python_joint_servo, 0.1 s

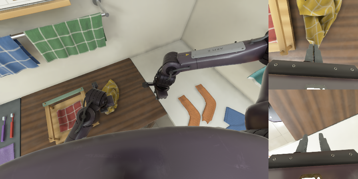R joints 96 45 -124 116 -59 -13 66, 402 -189 912, 9 0 -100, 100 1 9, 31. L joints -11 17 -29 125 6 -98 37, 370 122 911, 20 4 -98, 18 -98 0, 2. Torso joints 819. Base. Head -8 60. Camera 119 -11 1513, 49 -7 -87, -14 -99 0
right.servo_j([1.676, 0.789, -2.157, 2.019, -1.035, -0.229, 1.156])
right.gripper.move(0.031)
left.servo_j([-0.196, 0.300, -0.502, 2.178, 0.110, -1.706, 0.647])
left.gripper.move(0.002)
torso.move(0.819)
base.move(0.000, 0.000, 0.000)
head.move(-0.138, 1.049)

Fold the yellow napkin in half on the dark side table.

right.servo_j([1.676, 0.789, -2.156, 2.021, -1.035, -0.230, 1.156])
left.servo_j([-0.197, 0.301, -0.503, 2.180, 0.110, -1.706, 0.647])
left.gripper.move(0.003)
